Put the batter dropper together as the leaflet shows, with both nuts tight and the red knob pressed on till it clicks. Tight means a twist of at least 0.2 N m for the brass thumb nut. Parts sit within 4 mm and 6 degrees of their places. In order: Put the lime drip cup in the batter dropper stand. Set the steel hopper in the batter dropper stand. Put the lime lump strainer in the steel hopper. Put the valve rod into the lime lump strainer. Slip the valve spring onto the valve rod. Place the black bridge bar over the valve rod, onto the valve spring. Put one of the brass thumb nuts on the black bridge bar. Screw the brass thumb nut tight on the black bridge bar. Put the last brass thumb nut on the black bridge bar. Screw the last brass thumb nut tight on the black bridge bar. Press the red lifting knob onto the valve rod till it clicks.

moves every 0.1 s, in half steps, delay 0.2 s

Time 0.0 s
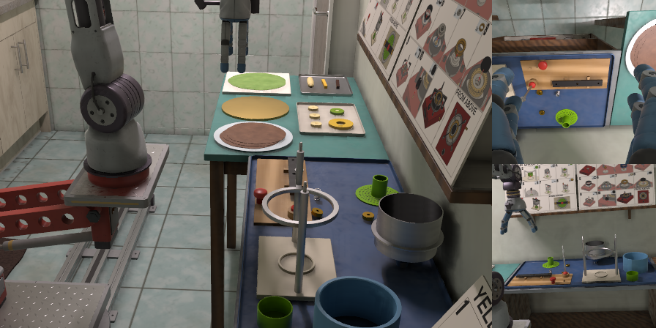C525 R495589581501600500504500600126t518426647i518574647m482574647r482426647e403518603

hold
R500504498504506504500t500504500i500496500m500496500r500504500
R500508494508514510500t500507500i500493500m500493500r500507500
R500520486516528522500t500510500i500490500m500490500r500510500
R500530480525542534500t500510500i500490500m500490500r500510500
R500542472533556544500t500509500i500490500m500490500r500510500
R500544468537564549500t500507500i500490500m500490500r500510500
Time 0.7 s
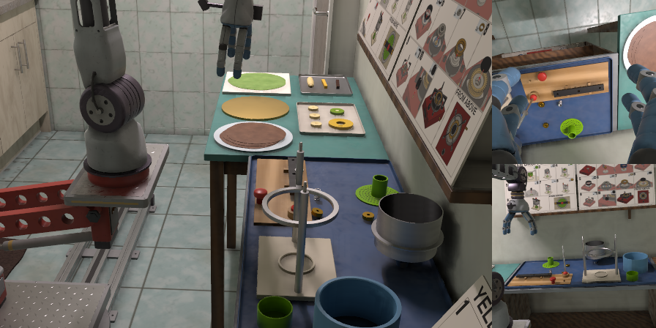C525 R495593578484597516529489595107t518438647i518562647m482562647r482438647e414517601

R499546466539566551500t500505500i500489500m500489500r500511500
R501544466541566553500t500505500i500491500m500491500r500509500
R501544462541566553500t500506500i500496500m500496500r500504500
R503544460541566553500t500505500i500501500m500501500r500499500
R501544458541564553500t500505500i500486499m500486499r500514499
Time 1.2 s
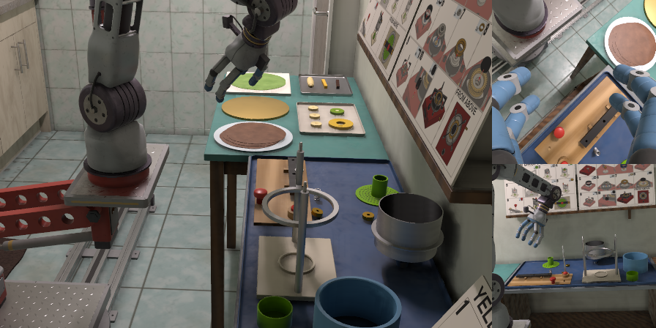C525 R494603571468574559579486560087t518447647i518550647m482550647r482450647e442521583

R503544456541564553500t500498500i500499500m500499500r500501500
R503542452543562553500t500500499i500500499m500500499r500500499
R503542450543562553500t500503500i500499500m500499500r500501500
R505542448543562555500t500503500i500502500m500502500r500498500
R505538444545560555500
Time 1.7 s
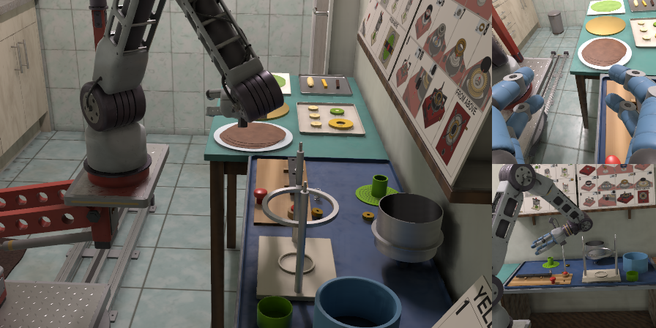C525 R496613560488531594598519506080t518450647i518546646m482546646r482454647e456534556

R505534440547558555500
R505532436549558555500
R505530432549556555500
R505526426553554553500
R505522420555552553500
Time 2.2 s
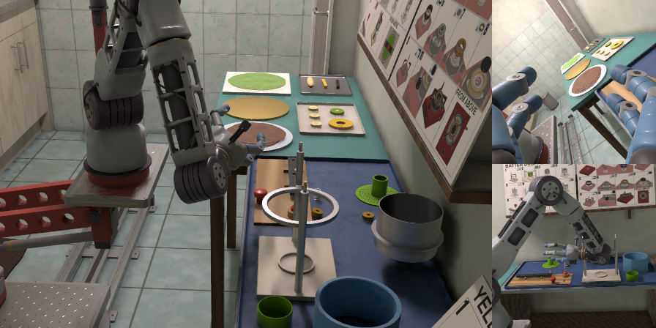C525 R498621544535494594570568479080t518452647i518547647m482547647r482453647e452548533

R505520414559550553500
R505518408561550551500
R504518402563550551500
R504520398563548549500
R506522396565546549500
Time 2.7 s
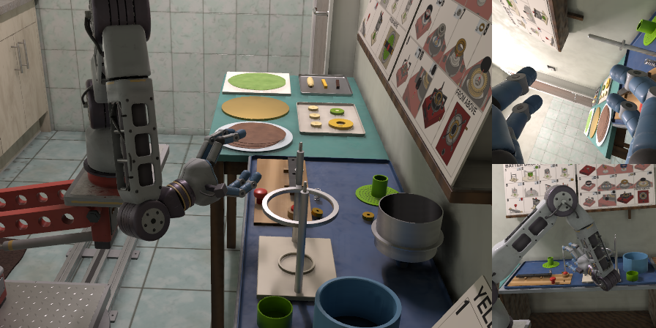C525 R501626519579478558524597504080t518452647i518547647m482547647r482453647e440554521

R508524394567546549500
R508524394567548547500
R512528394569548545500
R516532394569546545500
R522534396571546543500
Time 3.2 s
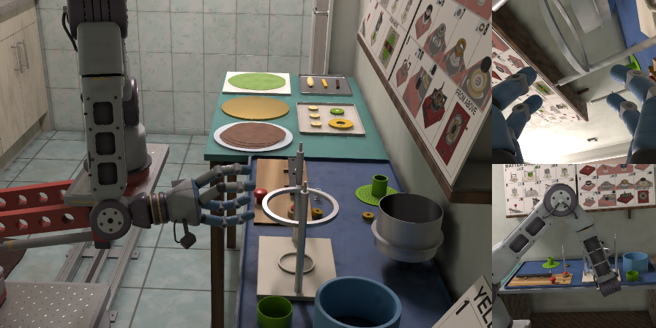C525 R503633490599496511498582558080t518452647i518547647m482547647r482453647e433551523

R524534400571548541500
R527534404571550539500
R529532408569552539500
R529530416565550535500
R527526430556548531500
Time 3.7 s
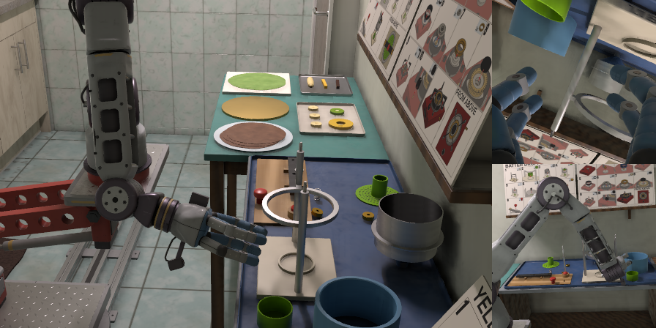C525 R509645460589538476515524596080t518452647i518547647m482547647r482453647e437546529

R521520450544538523500
R516510468528526516500
R510504482514516510500
R506500494
hold
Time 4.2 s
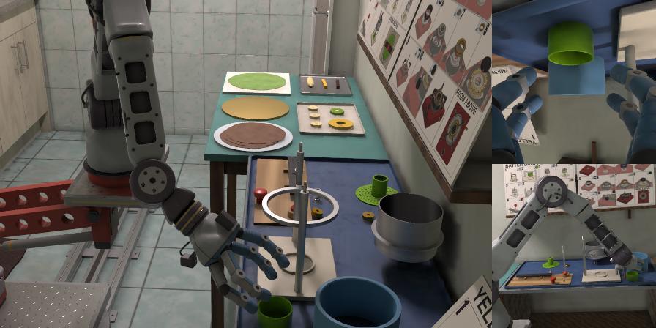C525 R512649450575559469538500592080t518452647i518547647m482547647r482453647e442545531

hold
R502502500
R508508496t500504500i500497500m500497500r500503500
R514516494i500495500m500495500r500505500
R518522492t500514499i500480498m500480498r500520498
R518528492t500501500i500499500m500499500r500501500
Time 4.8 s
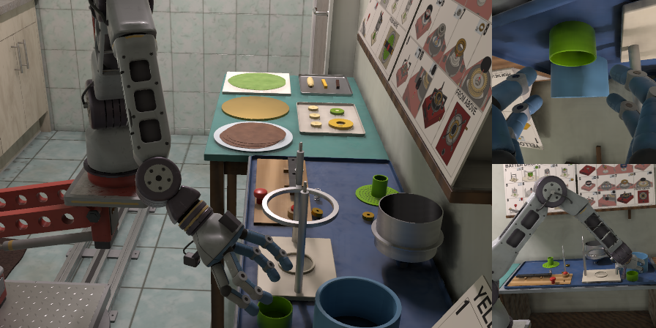C525 R514650450575559469538500592077t518454647i518546647m482546647r482454647e444547530

R516528494t500504500i500495500m500495500r500505500
R512522496t500496500i500507500m500507500r500492500
R506512498t500498500i500504500m500504500r500496500
R502504498
hold
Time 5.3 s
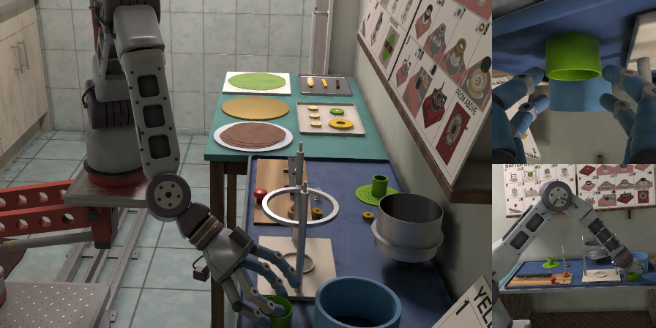C525 R517657448575559469538500593065t518459647i518540647m482540647r482460647e447551527

hold
R500500500t500502500i500498500m500498500r500502500
Rt500505500i500495500m500495500r500505500
hold
Rt500505500i500495500m500495500r500505500
Rt500505500i500495500m500495500r500505500
Rt500504499i500494499m500494499r500506499
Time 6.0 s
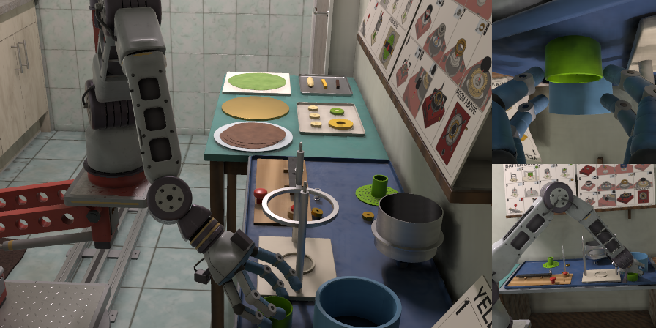C525 R518657448575559469538500593061t518462647i518538647m482538647r482462647e447551526

Rt500509499i500486498m500487498r500513498
Rt500514497i500479496m500481496r500519496
hold
Ri500483497m500493499r500507499
R500496500t500510498i500487498m500503501r500497501
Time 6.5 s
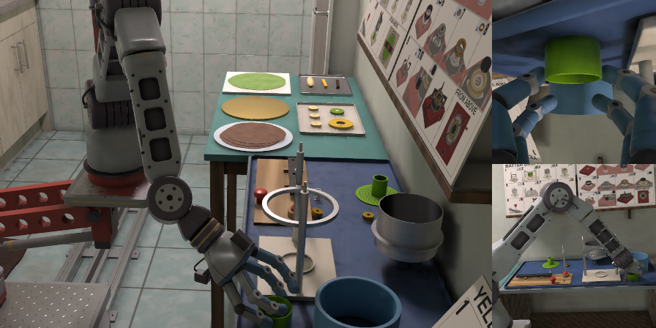C525 R518657448575559469538500593054t518465647i518535646m482522644r482478644e447551526

R500484500t500508499i500490498m500508502r500492502
R498468502t500506499i500491499m500509502r500491502
R490452508498498500500t500505500i500493499m500507502r500493502
R478448520496492502500t500504500i500494499m500505501r500495501
R459464553492484506500m500504501r500496501
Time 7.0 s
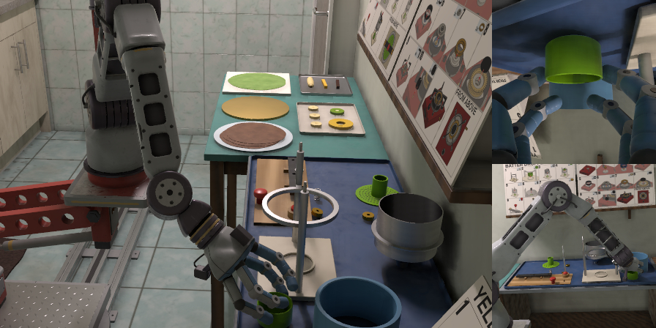C525 R517652448575559469538500593054t518465646i518536647m482525645r482475645e445547530

R445490579492478510500t500504499i500495499m500503500r500497500
R459502559494482508500m500503500r500497500
R484504522t500503499
Rt500503500i500496500
hold
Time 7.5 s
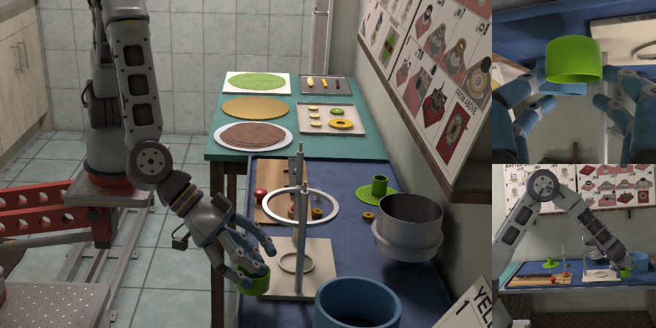C525 R508647461575561475525508596055t518465647i518536647m482531646r482469646e439540537

R500500502t500505500i500492500m500498500r500503500
R496500514500496502500i500492499
R490500530500492502500i500493499r500501500
R489498558500486502500t500504499i500494499m500501500r500499500
R489498584502480502500i500495499r500498500
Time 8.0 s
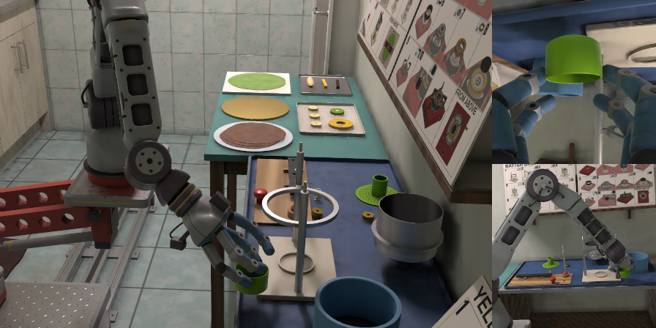C525 R507647464575562478522508597055t518465647i518536647m482530646r482471646e439539538

R498496598508478496500t500503499
R505494594512482492500i500495499
R509492572510486492500i500496499m500501500r500499500
R507492546508492494500
R504496522t500504500i500494500m500499500r500501500
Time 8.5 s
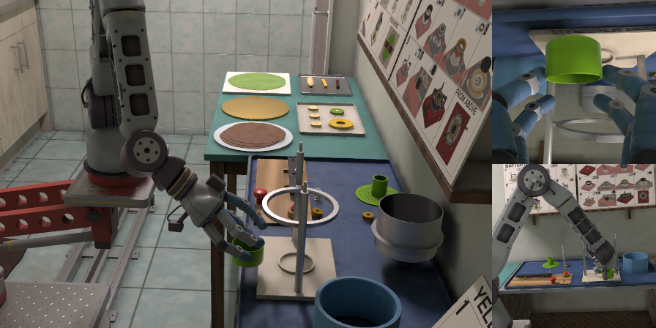C525 R507645486580560493507502600056t518465647i518536647m482531646r482469646e437534545

R502498508502498498500t500505500i500492500m500498500r500502500
Rm500497500r500503500
Ri500493499m500499500r500501500
R502502500t500504499i500494499m500501500r500499500
R512506498500500492500t500503499i500495499r500498500
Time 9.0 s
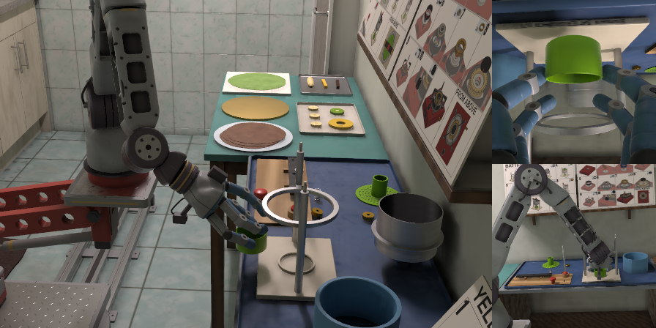C525 R507645489581558496506500600055t518465647i518536647m482529646r482471646e437533546

R524510498498500484500m500502500
R538516497498500476500i500496499r500498500
R548518497500500472500t500503500
R548518495500500476500
R544512497498500480500t500504500i500494499m500499500r500501500
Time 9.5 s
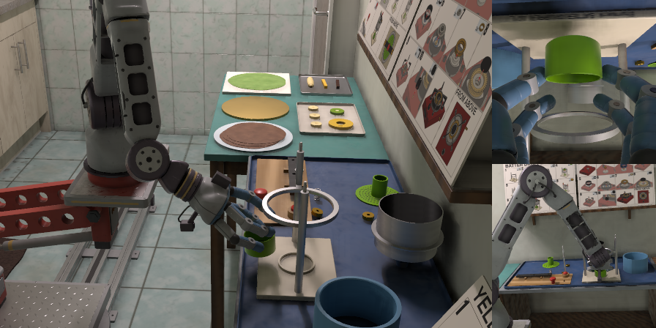C525 R514647489588548496505500600056t518465647i518536647m482531646r482469646e441539538

R542508499498500486500t500505499i500493499r500502500
R538508499500502490500i500494499
R526510498t500504499r500501500
R514516498i500495499m500501500r500499500
R506516500500500502500t500503500i500495500
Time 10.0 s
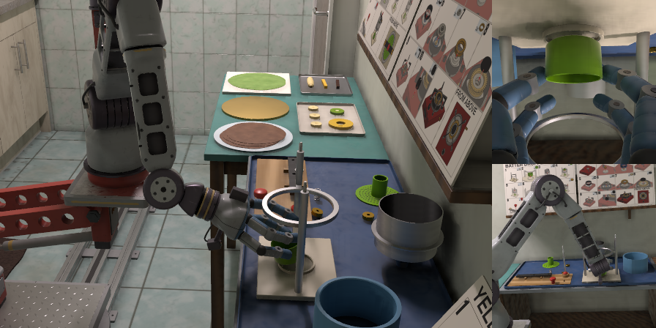C525 R525650488593535495506500600055t518465647i518536647m482530646r482470646e448546533

R508514500500500504500
R510512500500500506500t500503500i500496500r500499500
R510512500500500506500
R506508500
Rm500501500
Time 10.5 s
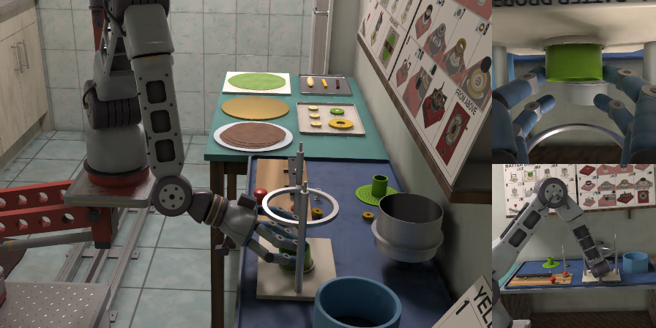C525 R528654488592538495505500600055t518465647i518536647m482531646r482469646e450547532

Rr500499500
hold
Rt500502499i500497499
R500500500500500498500t500501500i500499500
R500500500500500496500t500499500i500501500
hold
Rt500499500i500501500m500501500r500499500
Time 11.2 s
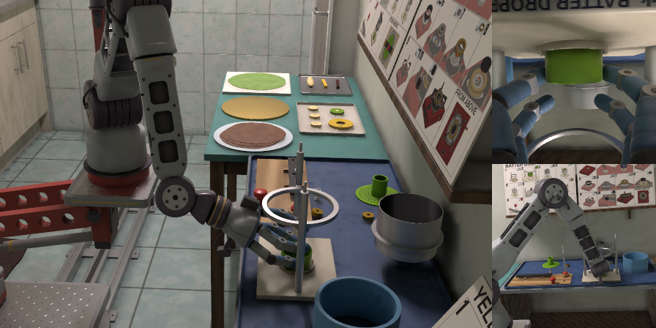C525 R528654488593537495506500600057t518464647i518537647m482532646r482468646e450548531

Rt500499500i500501500m500502500r500498500
R498500500t500497500i500503500m500504500r500496500
R486496500t500494500i500506500m500509500r500491500
R468492500t500491500i500509500m500512501r500488501
R446484503t500489500i500511500m500513501r500487501
R426478499498498502500t500489499i500512499m500513500r500487500
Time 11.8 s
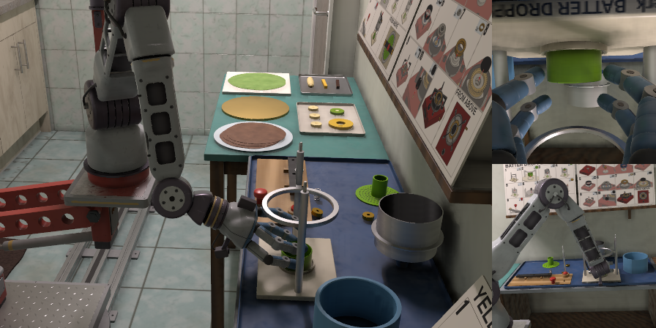C525 R525653488593537495506500600069t518458647i518543647m482540646r482460646e448547531

R418458481484486508500t500489500i500512500m500512500r500488500
R423440465468472516500t500489500i500512500m500512500r500488500
R441416463452458523500t500489500i500511500m500512500r500488500
R466400473442448525500t500489500i500511500m500511500r500489500
R500390494438442525500t500490500i500511499m500511499r500489499
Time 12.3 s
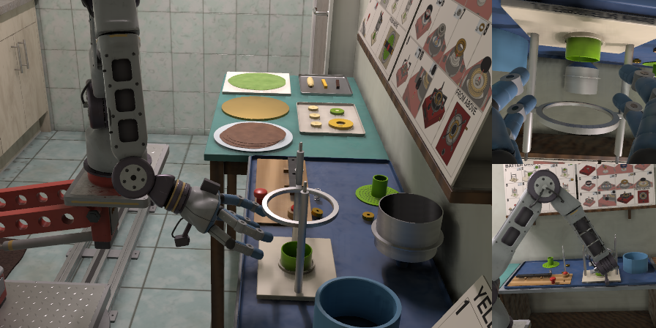C525 R505638483588548504482525595108t518438647i518562647m482561647r482439647e435538538

R532388512436440523500t500490500i500510499m500511499r500489499
R562398521434440519500t500493500i500506500m500508500r500492500
R582414521434440517500m500505500r500495500
R600440516436440513500
R614460508436442509500
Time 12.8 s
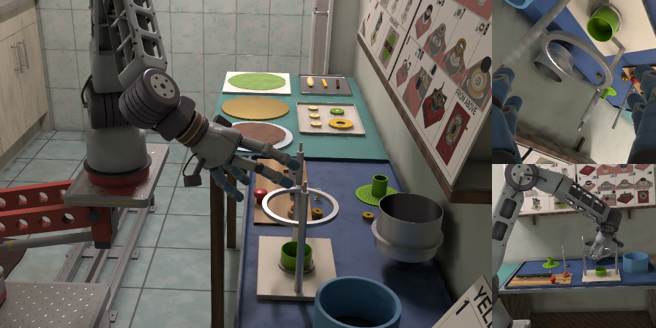C525 R515615486573568512437558551126t518426647i518574646m482574646r482426646e437529555

R622482500438444507500
R622494494438444505500
R618512482438442503500
R610524474436438503500
R592554477438436505500
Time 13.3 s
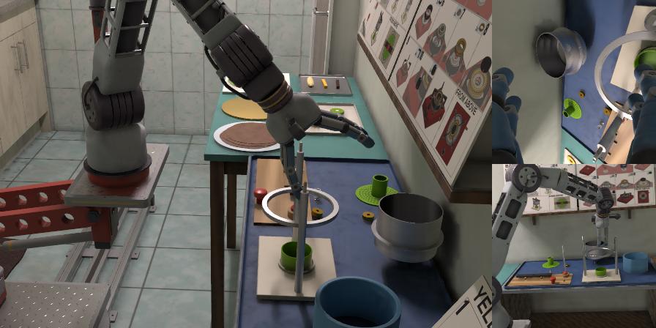C525 R549611484561579505426559468126t518426647i518574647m482574647r482426647e453534553

R574576491442436507500
R564584519444436511500
R561574545448438513500
R559544557452444513500
R555518553458454513500
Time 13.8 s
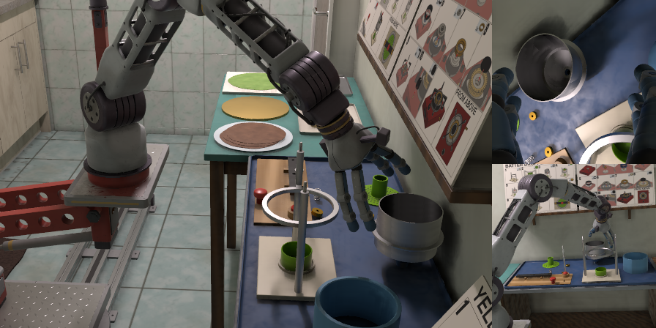C525 R567629487553585496459522411126t518426647i518574647m482574647r482426647e468544550

R543498539468468508500
R526498522480482506500
R510498508492492502500
R504500504
hold
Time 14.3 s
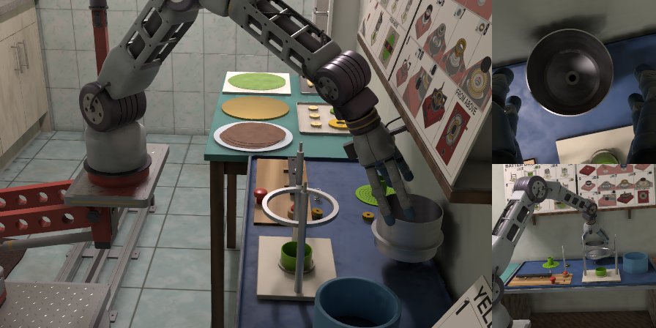C525 R575629494549587490479500402126t518426647i518574647m482574647r482426647e474544555

R500500500500500500500
R500502500
R506512502
R512522504
R516532502
R518534500
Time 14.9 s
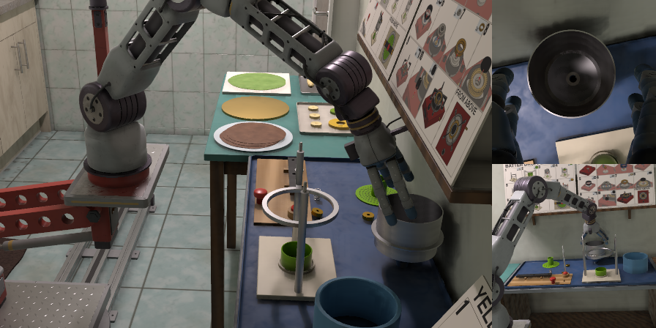C525 R576631495549587490479500402126t518426647i518574647m482574647r482426647e475545555

R518534498
R514526498
R508516498
hold
hold
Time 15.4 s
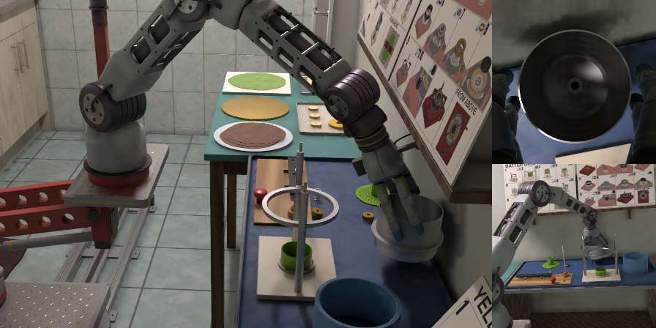C525 R580639494549587490479500402126t518426647i518574647m482574647r482426647e479549553

R500500500
Rt500502500i500498500m500498500r500502500
Rt500505500i500495500m500495500r500505500
Rt500508500i500492500m500492500r500508500
Rt500510500i500490500m500490500r500510500
Rt500504501i500498501m500498501r500502501
Rt500505501i500491502m500490502r500510502
Rt500511502i500481503m500480503r500519503
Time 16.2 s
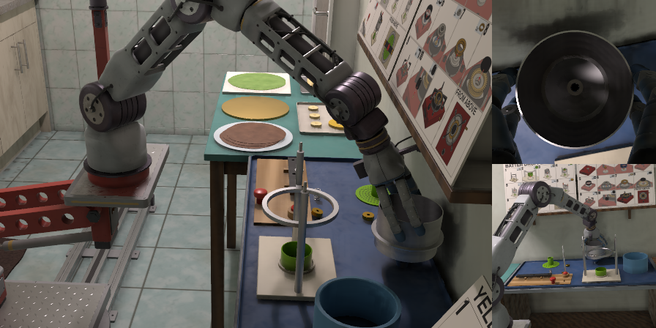C525 R580639494549587490479500402113t518436647i518564647m482565647r482436647e479550553

Rt500516502i500473502m500473502r500527502
Rt500516502i500475502r500525502
Ri500476502
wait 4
R500496500
R492486502
R482472506500502500500
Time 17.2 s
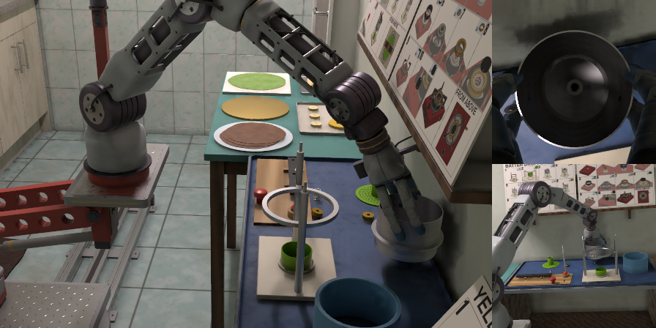C525 R580639494549587490479500402109t518437648i518562648m482563648r482438648e479549553

R466460521500508498500
R451456539500518496500
R433464567502534492500
R429478581504544488500
R453488559504532492500
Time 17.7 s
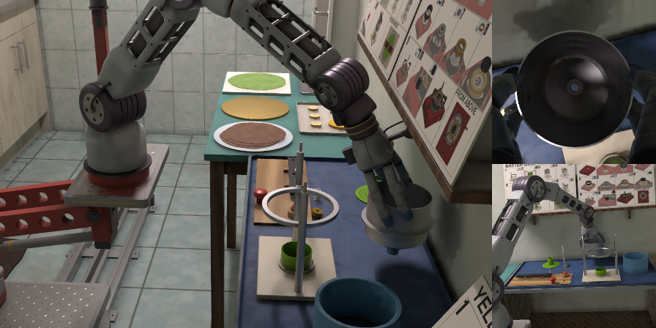C525 R572631500550586485470501405109t518437648i518562648m482563648r482438648e469538562

R482496522
hold
hold
hold
hold
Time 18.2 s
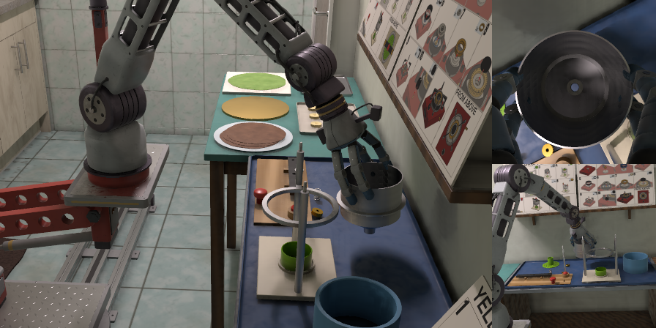C525 R564630510550584478453505412109t518437648i518562648m482563648r482438648e463532569

R494492510500506498500
R486484520502514494500
R474456522504524492500
R466432511506532492500
R464408485506536496500
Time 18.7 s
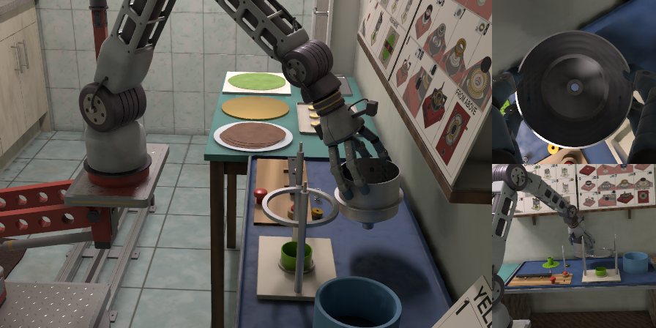C525 R560624513551582473443509419109t518437648i518562648m482563648r482438648e460529573

R467406456504534500500
R461412437502534502500
R453422429502538504500
R443432427502544508500
R437438433502552510500
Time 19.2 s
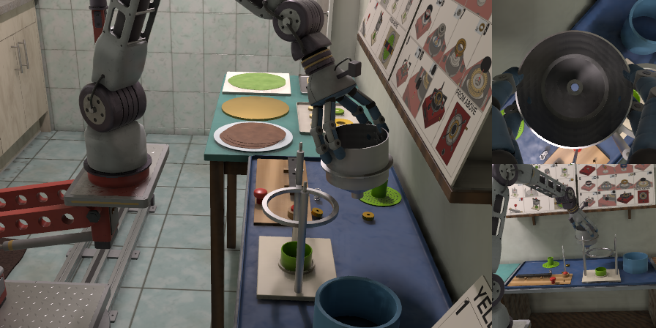C525 R549602499539583461419511442109t518437648i518562648m482563648r482438648e451525576

R423458449500556512500
R415482467500556514500
R428514483500546514500
R452542493500530510500
R476558500500514506500
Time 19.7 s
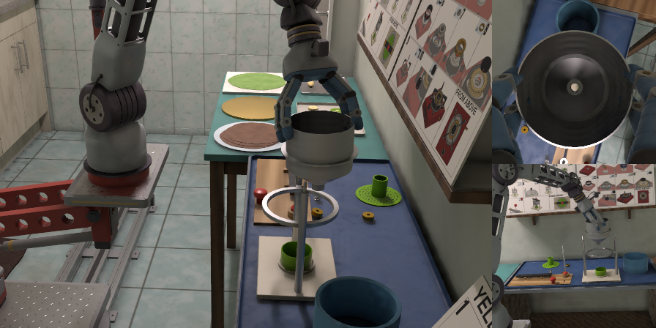C525 R530597489510587451401502483109t518437648i518562648m482563648r482438648e449524576

R490558502
R500550502
R502538500
R500520500
R500506500
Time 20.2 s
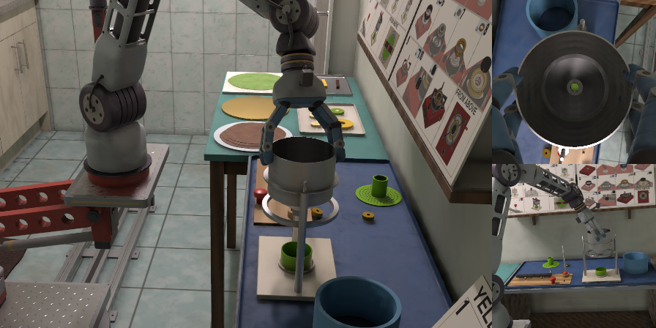C525 R528609489507587451401500487109t518437648i518562648m482563648r482438648e452526574

hold
hold
R500508502
R502520504
R502530504
R500534502
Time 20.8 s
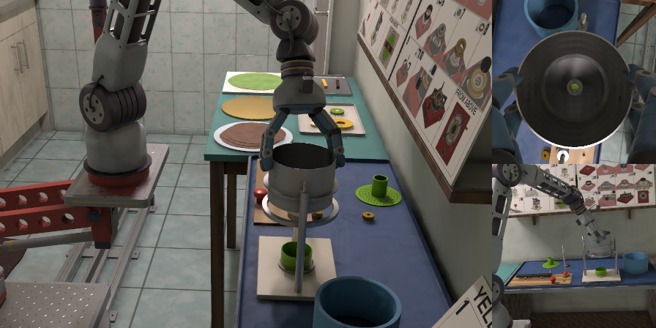C525 R528612489507587451401500487109t518437648i518562648m482563648r482438648e453526573

R500532500
R500528500502502500500
R500520500
R500516500500500500500
hold
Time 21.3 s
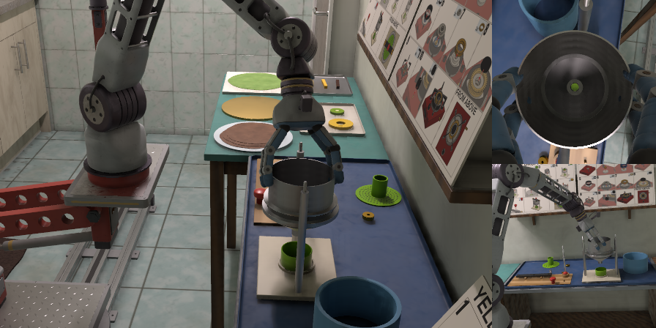C525 R528621489507587451401501487109t518437648i518562648m482563648r482438648e455527571

R500502502
hold
R500500500
R500502500t500512502i500483502m500482502r500518502
R500502500500498502500t500504501i500494501m500494501r500506501
R500500500500496502500t500499500i500501500m500501500r500499500
R500500500500498502500
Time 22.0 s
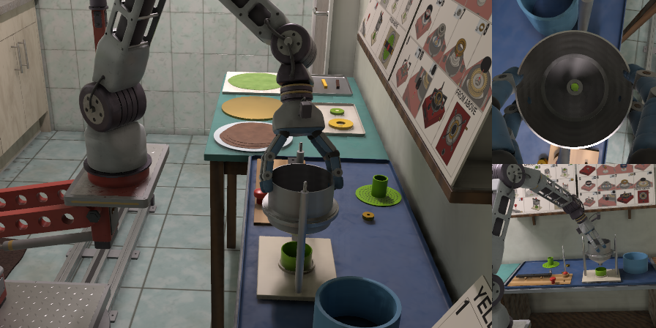C525 R528622490507587451401501487110t519437648i518562648m482563648r482438648e455528571

R500500500500502500500t500499500r500499500
Ri500500501m500501500
Rt500497500i500502501m500503501r500497501
R500492500t500496500i500503501m500503501r500496501
R500482500t500498500r500498500
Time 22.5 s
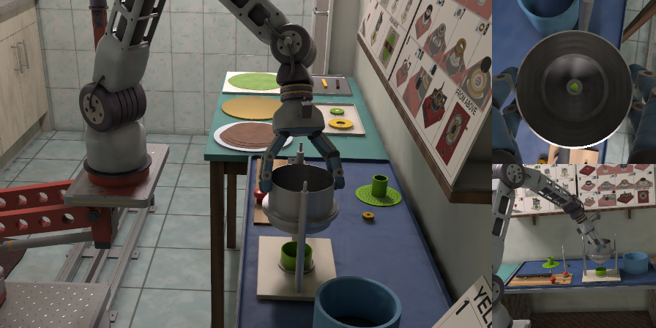C525 R528622490507587451401501487115t519434647i518565648m482565647r482436648e455528571

R500466500t500498500i500502500m500500499
R500456500i500501499m500501499r500499499
R500458500r500498499
R500474500t500500499i500501498m500502499r500498499
R500488500i500502499r500498499
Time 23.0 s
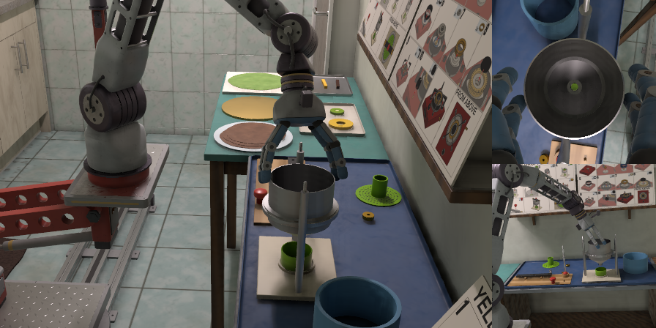C525 R528614490507587451401501487122t519430647i518568648m482568647r482432648e453526573

R500496500
hold
hold
R504496506498492504500t500503500i500499500m500498500r500501500
R510494512494478510500t500506500i500495500m500495500r500505500
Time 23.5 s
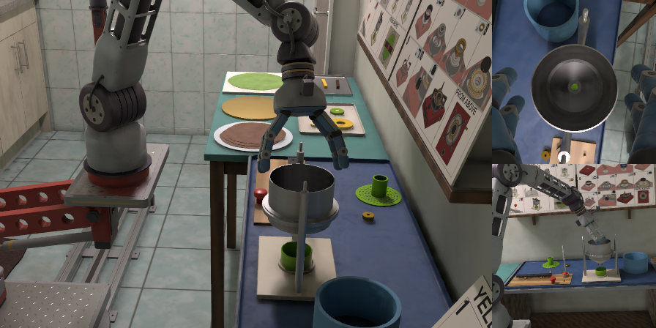C525 R528612490507587451401501487124t519430646i518570647m482570647r482430647e453526573

R522488524490456516500t500509500i500492500m500492500r500508500
R533486536484438522500t500510500i500490500m500490500r500510500
R541488543480424528500t500508500i500489500m500489500r500511500
R545498547478416532500t500506500i500489500m500489500r500511500
R547504549478414532500t500505500i500489500m500489500r500511500
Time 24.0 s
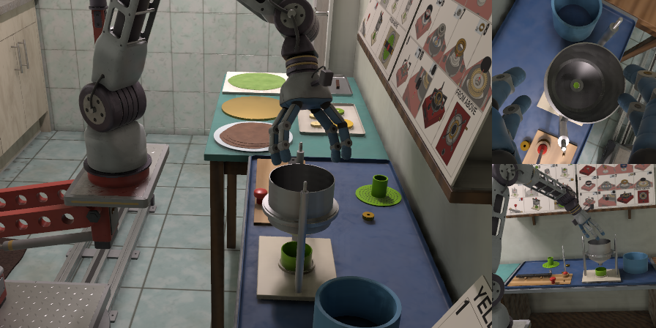C525 R536609498516582446422477442098t519443647i518557647m482556647r482443647e451524578

R545512551476414532500t500505500i500489500m500489500r500511500
R545518551476414532500t500506500i500489500m500488500r500511500
R543522553476414532500t500507500i500489500m500488500r500512500
R543526555474416532500t500508500i500489500m500495500r500510500
R545530555472414530500t500509500i500495500m500495500r500505500
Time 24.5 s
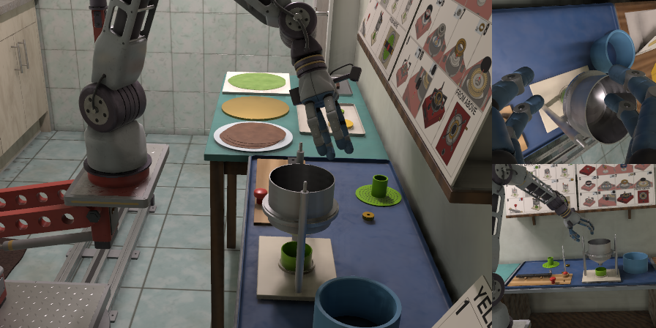C525 R547612510533579448486449415075t519451647i518543647m482541647r482458647e451524582

R545532557472414530500t500509500i500496500m500496500r500504500
R545534557472416530500t500504500
R547536559470416530500t500505500
R545538561468414530500t500503500i500495499m500496499r500504499
R545538565468414528500t500508499i500487498m500488498r500512498
